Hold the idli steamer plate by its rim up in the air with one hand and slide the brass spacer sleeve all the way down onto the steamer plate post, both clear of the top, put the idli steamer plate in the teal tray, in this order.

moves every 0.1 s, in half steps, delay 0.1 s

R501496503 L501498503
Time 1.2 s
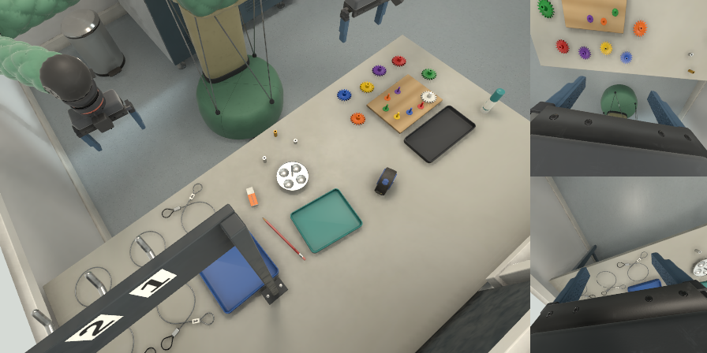C564 R394670360500600500587500550110e291638431 L555671440500600500413500450110e616632550

R508500503503502499500 L497500501497502501500
R519504503504508500500 L490506496496506500492
R539510501508516498500 L480514490491510499500
R555516499511522498500 L469524482486516500492
R568522498515528495500 L457532475483524501500
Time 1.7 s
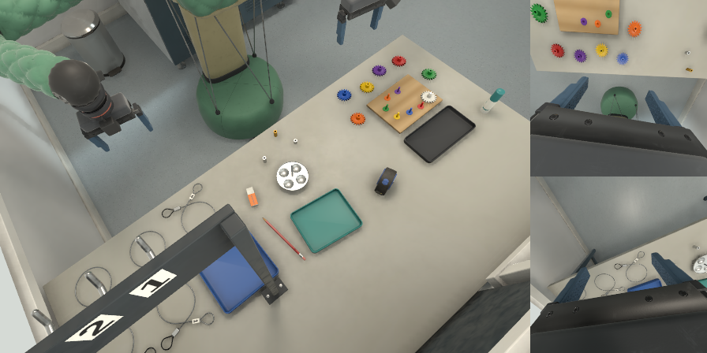C564 R400672360501600505590497543110e294637428 L552673439500600495411498455094e616634549

R579526498518530495500 L448540470479528499493
R584528499519532496500 L442542468477530499500e494534472
R584528499519534496500 L442544468476530501492e493532474
R584526499519534496500e567500457 L444542469476530501500
R585528500519534496500 L442542468476530501492
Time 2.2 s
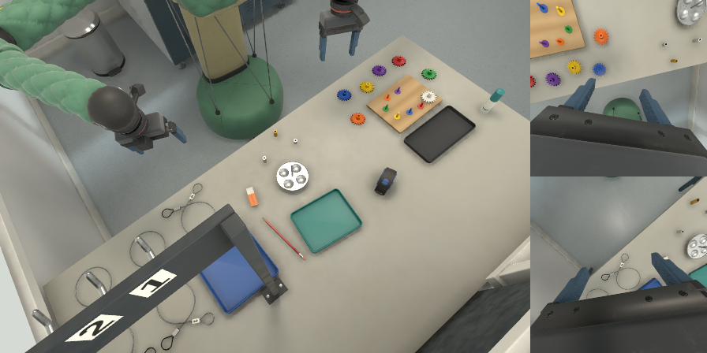C564 R421680359509597520598488513110e308637417 L537685430496597477402492481079e615640544

R585526497518534495500 L442540468476530501500
R588528496519534496500 L439542469476530501492
R586526495519532496500 L440540467477530499500
R587526498518534495500e568514467 L439542469477530499493
R585526497518534495500 L439542469476530501500e487546473
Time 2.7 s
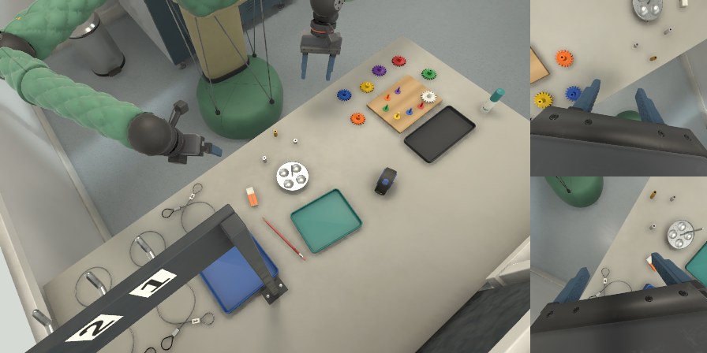C564 R444689357520592533597486481110e324639408 L521696420488590459401491510056e613651538

R585524497518534495500 L441540470476530501492e487544475
R586526495518534495500 L441540470476530501500
R584526494518534495500 L441542470476530501494
R584526494519534496500 L444538472478528501500
R587526493520534494500 L448532477481524500500
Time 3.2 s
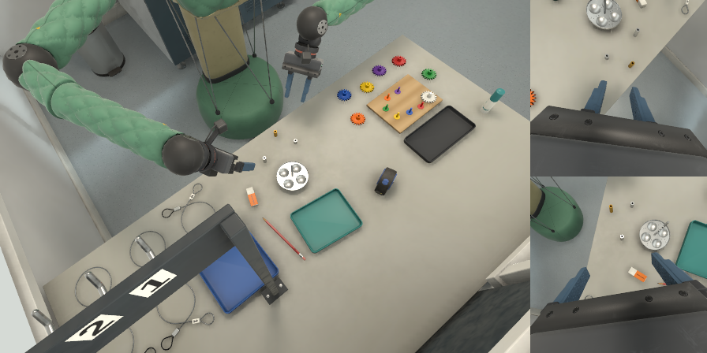C564 R466696355535585540585488449110e338644402 L505708412474580446408495538042e609662532

R589526495519534493500 L463524484484518499500
R584526494518534495500e566526482 L479514492490510501500
R581524495517532496500 L489504498494506501500
R574520495515530495500 L494500501497502501497e495502492
R557516496512522496500 L497500501497502501500
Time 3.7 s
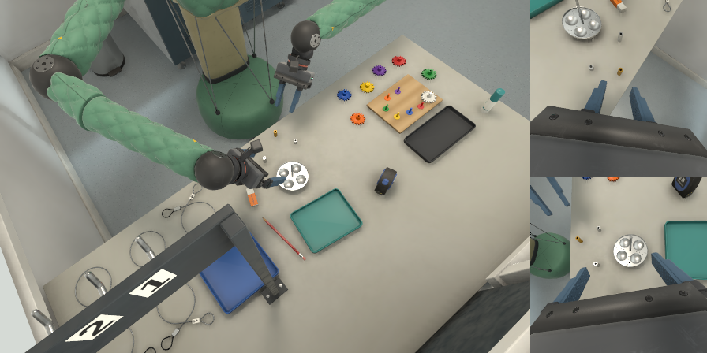C564 R489704352551576541566496425110e352649398 L498713408467575442413500549042e606669528

R537508497507514497500 L497498501498502499497
R519504500504508498500 L499498502500500500500
R511500502503506499500
R508500503
hold
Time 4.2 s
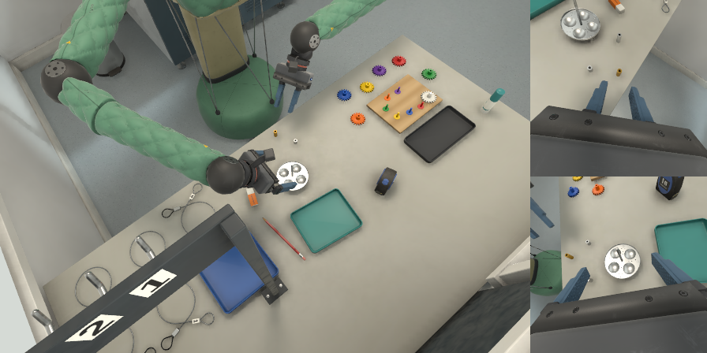C564 R496707351557572540557500418110e357653397 L498713408467574442413500550039e606669528

hold
R501496503 L501498503
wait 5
R500494504 L500496504
R500492504 L500494504
hold
hold
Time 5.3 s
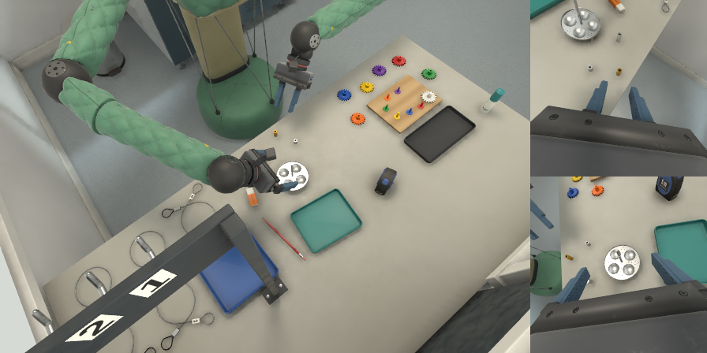C564 R497707351557572540557500418110e358652397 L498713408467574442413500550039e606669528

L501498503
R501498503
R504506505 L498504496
R509516508 L492512490500500500497
R518536513 L485526479
R524552518500502500500 L482538469500500500493
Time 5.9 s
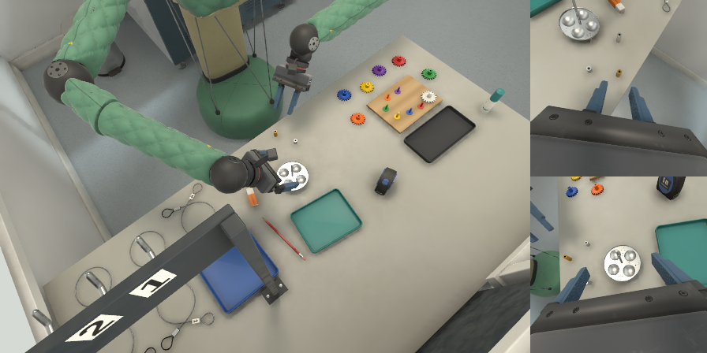C564 R498709352557572540557500418110e358653397 L497715406467574442413500550038e605669527

R528564520 L476544463
R525566520e537536497 L476542463
R522556518 L479538470
R515544514 L484530476
R507526507 L491518485
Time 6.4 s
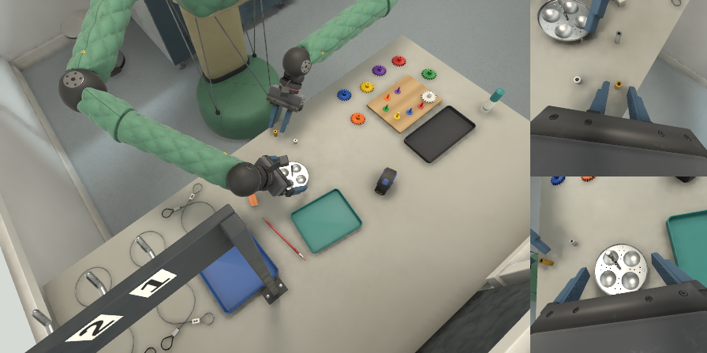C564 R504726357557572540557500418110e364661396 L491727397467575442413500550032e599677518

R504514505 L494512491
L497504498e492502490
R501498503
hold
R501498503500500500460 L500498504500500500468
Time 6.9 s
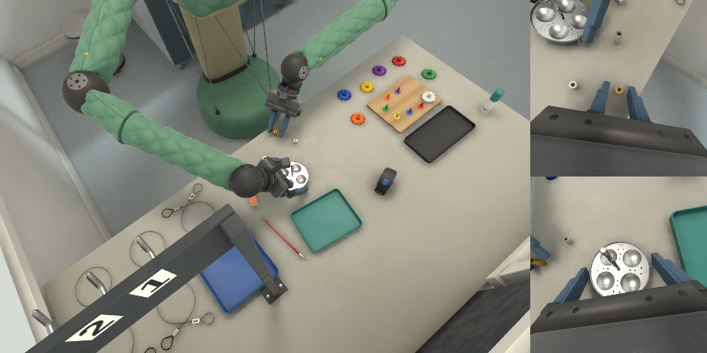C564 R505729357557572539557500418110e365662396 L490729395467574442413500550032e597678516

R501498503500500500460
R501496503500500500460
R501496503500500500460
R501496503498500499490
R501496503498500499490
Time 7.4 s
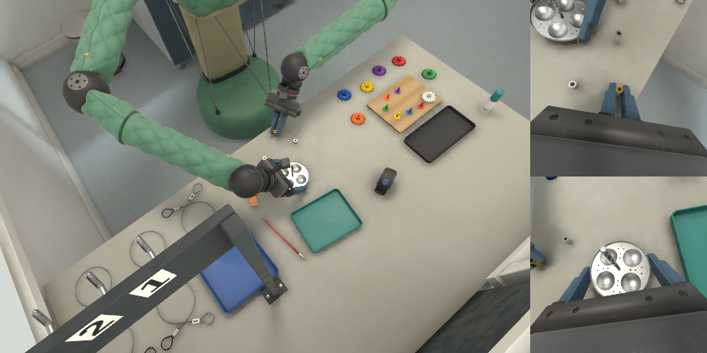C564 R505729357557572540557500418098e365663396 L490729395467575442413500550011e597678516

R499496502500500500490
hold
hold
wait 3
R501488503 L501486503
R501476503 L500470500
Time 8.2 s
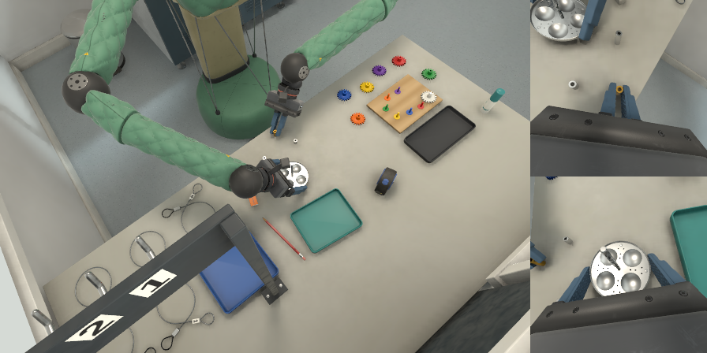C564 R505729357557572540557500418098e364663396 L490729395467575442413500550011e597678516

R500460507500502500500 L502448497500504500500
R500450512500506500500 L504430493498506499500
R498444522500514500500 L508414484500510500500
R497442531500522500500 L510404473500516500500e497442479
R494452539500524500500 L512402465500520500500
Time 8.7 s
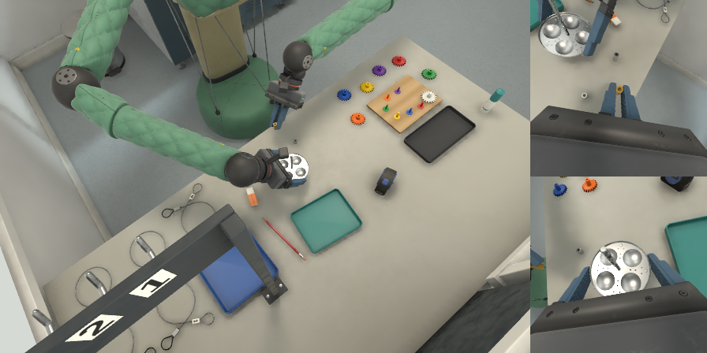C564 R505719360560572535550500413098e360658397 L491713392463574444416500555011e598670515

R496462540500526500500e475470503 L516404460500522500500
R499474532500520500500 L520406458499522502500
R499482521500514500500 L522412455499522502500e480478471
R500490512500506500500 L522428450499518502500e473484464
L521446445498516499500e467494458
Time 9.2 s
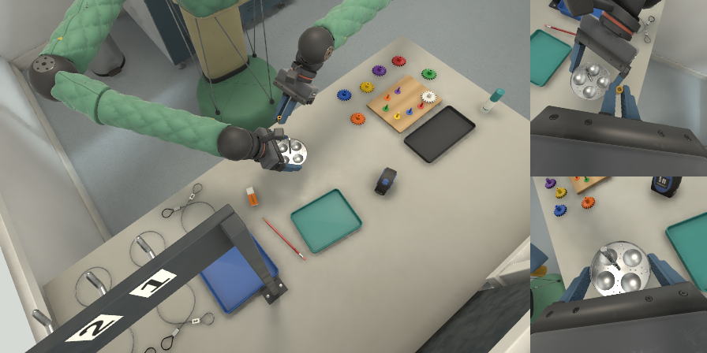C564 R504712367565572524534500406098e351649398 L495689380453574452429500570011e596658510

L524470444498512499500e468508461
L523486448498508499500e466514460
R501494503 L520494461500506500500e471516467
L512498477e479512477
L505500492
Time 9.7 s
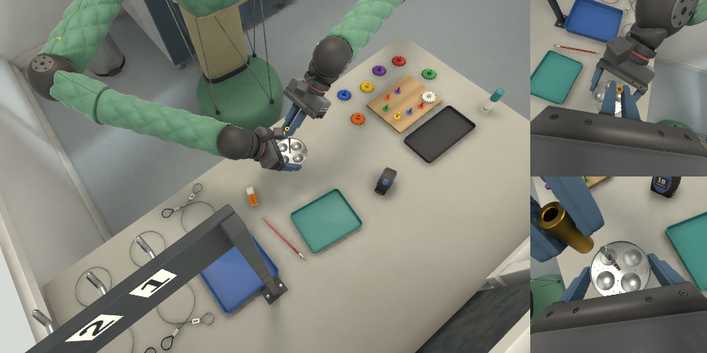C564 R504712367566572524534500406098e351649398 L500684367449574457436500577011e589657502

L502502501
L501502503
L501502503
hold
hold
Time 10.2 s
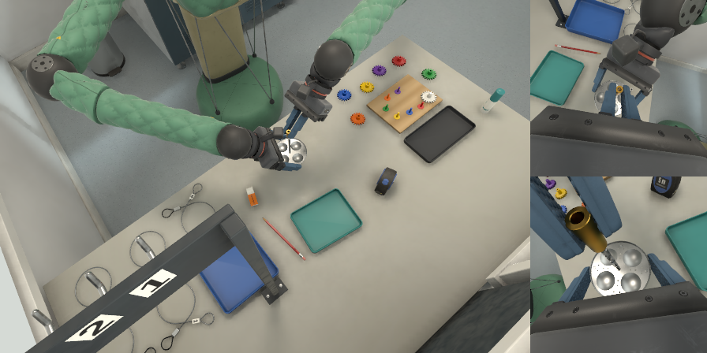C564 R504712367566572524534500406098e350649398 L501686366449574457436500576011e589657501

hold
L502500504
L502504504
L502506504
L501506503
L501508503
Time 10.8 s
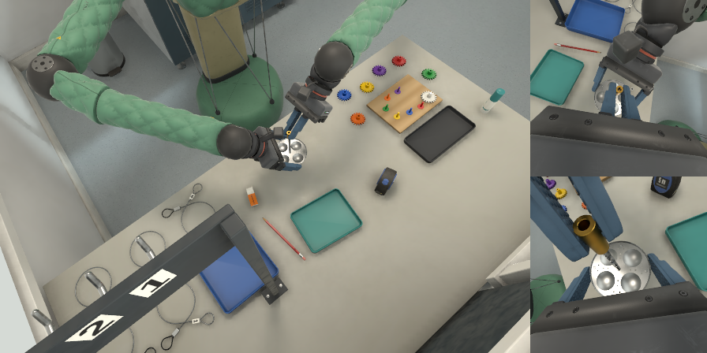C564 R504712367566572524534500406098e351649398 L501687366449574457436500576011e589658501

L500508504
L501506503
L501504503
L501502503
hold
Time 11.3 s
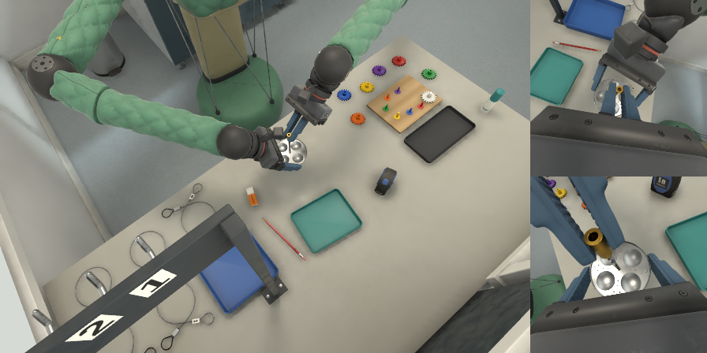C564 R504712367566572524534500406098e351649398 L501690366449574457436500577011e589660501

hold
hold
L501504503
L501516503
L501532503
L501544503e490532494
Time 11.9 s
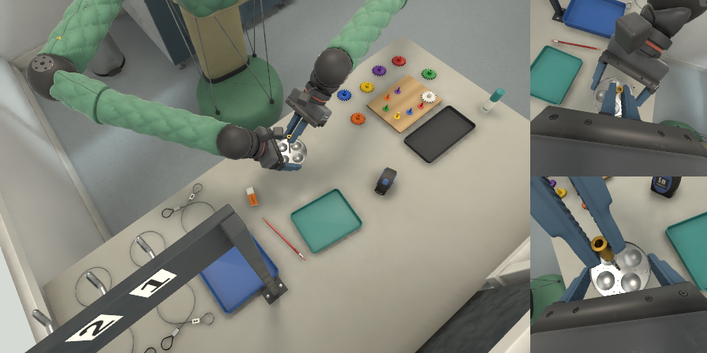C564 R504712367566572524534500406098e351649398 L501693366449574457436500577011e589661501

L501554503e488536493
L501554503e489538495
L498546503e486536491
L500532504e488528493
L501518503e490522494
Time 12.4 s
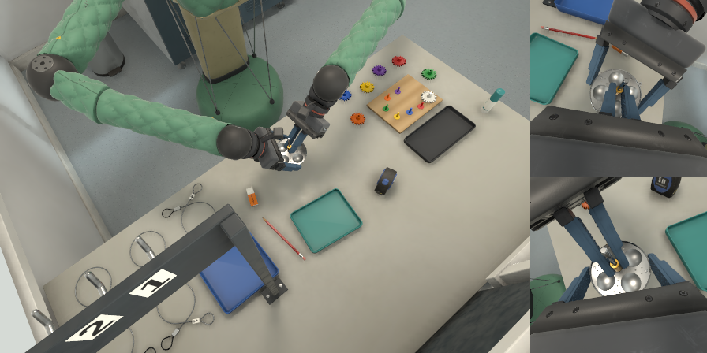C564 R504712367565572524534500406098e351649398 L501706366449574457436500576011e588667502

R501494503 L501506503e489516491
Le489512491
L501498503
hold
hold
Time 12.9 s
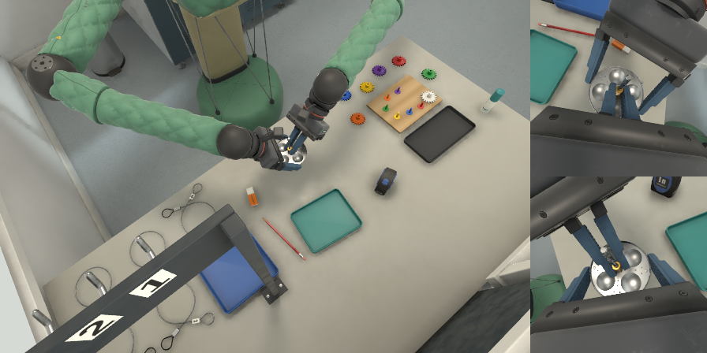C564 R504712367565572524534500406097e351648398 L501708366449574457436500576011e588669502

L499498502500502500521
hold
hold
L501498503
L502496504
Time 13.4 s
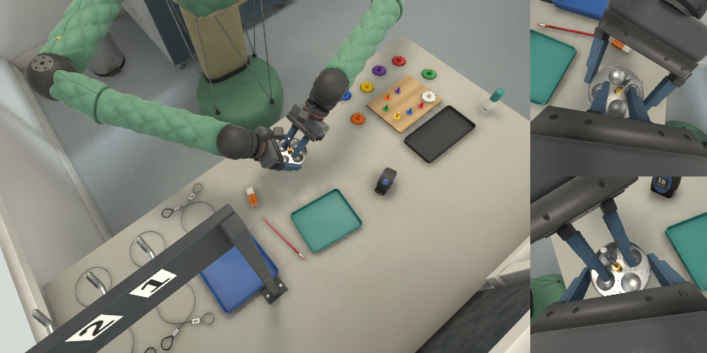C564 R504711367566572524534500406097e351648398 L501708366449574457436500577032e588669502

L505488508
R502496501 L511478512499500502505
R506498490499504502500 L522460521
R515500476499510502500 L532446528500500500503
R526500455500518500500 L541432533e522472521
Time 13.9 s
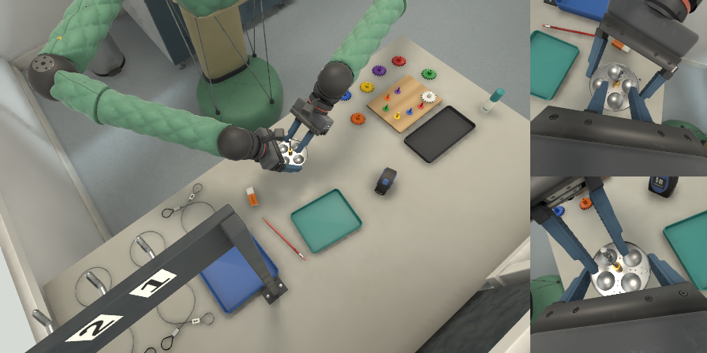C564 R505712365566572522532500405097e351648398 L505703369448574457436500577040e591668505

R537504434500526500500 L547428537
R547506414498534499500 L547430537
R552506403497538501500 L543442529500500500500
R555508398499540502500 L529458521
R554510399499538502500e597496493 L518472513
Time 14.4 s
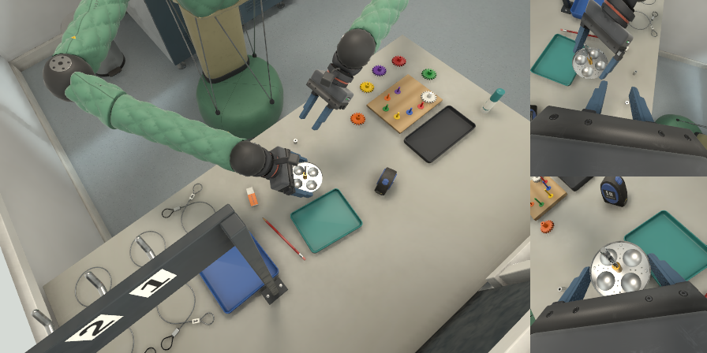C564 R516714344569572504506501400097e363648396 L516687377449574457436500577040e598660513

R547520411497534501500 L506486509
R539526423497526501500
R530538441498518499500
R522544457498510499500
R513540475
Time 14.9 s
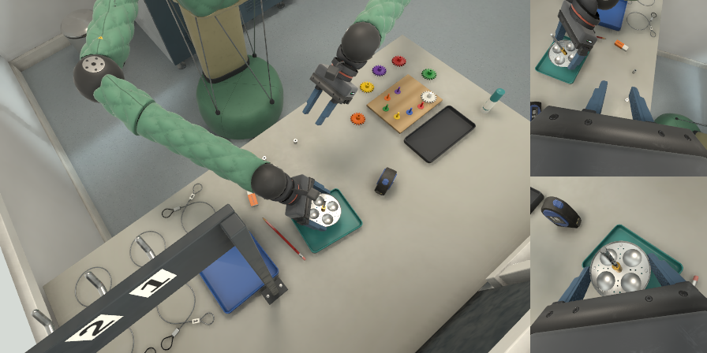C564 R526722323568573488482501402097e382648394 L517685378448574457436500577040e600659515

R507530488
R502516497
R502504501 L501496503
hold
hold
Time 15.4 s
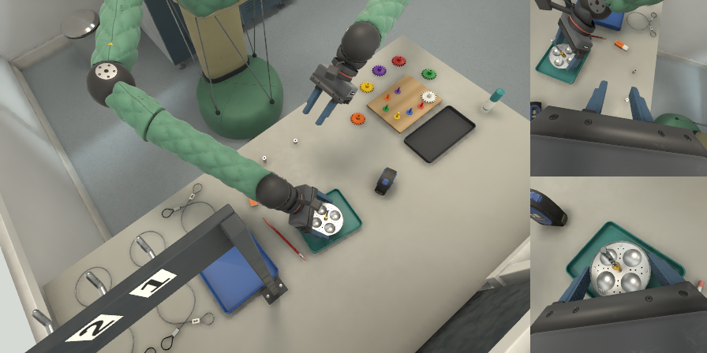C564 R528728320568572487481500402097e387654395 L517685378448574457436500577040e600659515

hold
R500498504500500500510
hold
hold
hold
R501494503
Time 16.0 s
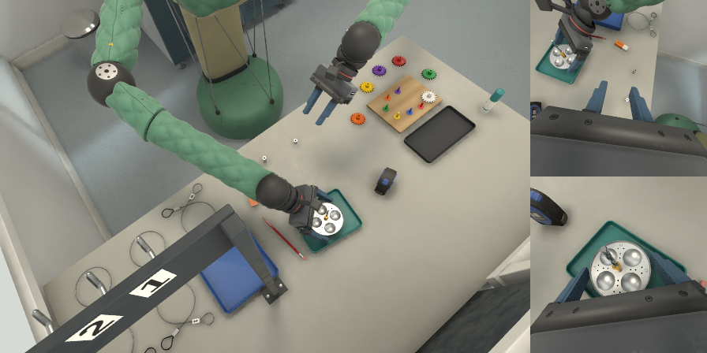C564 R528729320568572487481500402107e387654395 L517685378448574457436500577040e600659515

R499488502
R496478502
R490460505
R481442507
R467422507
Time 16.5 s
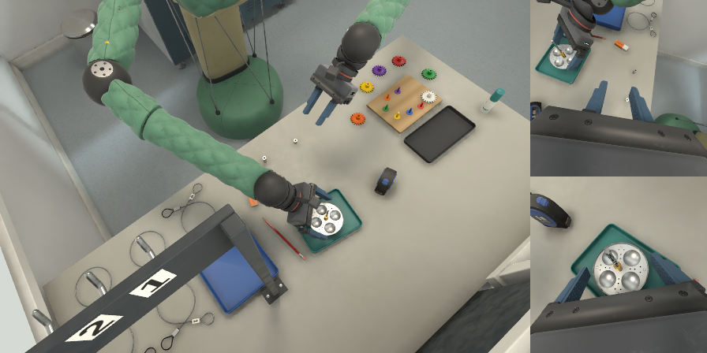C564 R526724321568572487481500402107e385652395 L517685378448574457436500577040e600659515

R456414510
R452410512e463460503
R455418512
R467440507
R480462506
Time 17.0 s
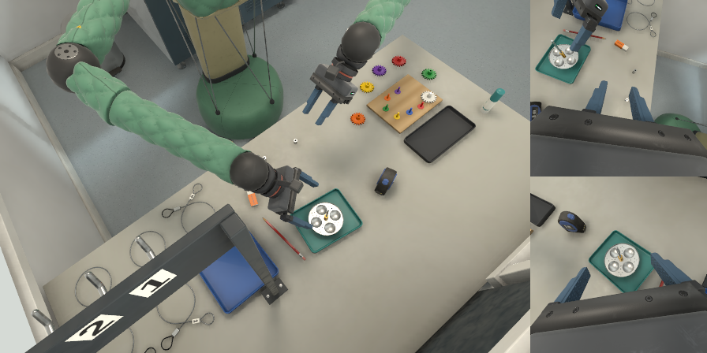C564 R515703323568572487481500402107e372639395 L517684378448574457436500577040e600659515

R490478505
hold
hold
hold
hold
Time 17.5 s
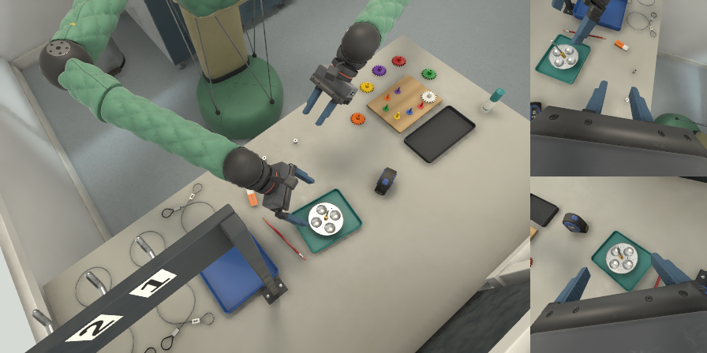C564 R513700323568572487481500402107e368637396 L517685378448574457436500577040e600659515

R501496503
hold
hold
hold
hold
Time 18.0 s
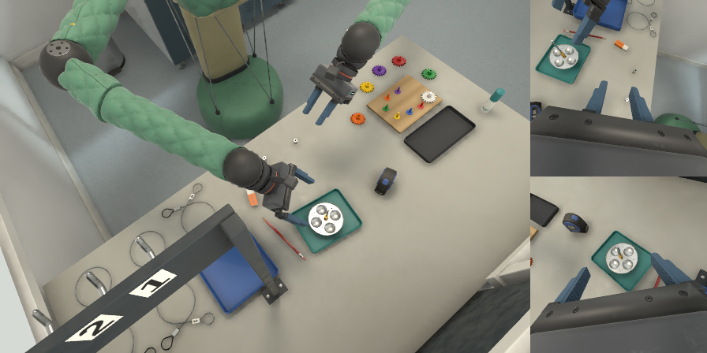C564 R513700323568572487481500402107e368637396 L517685378448574457436500577040e600659515

done
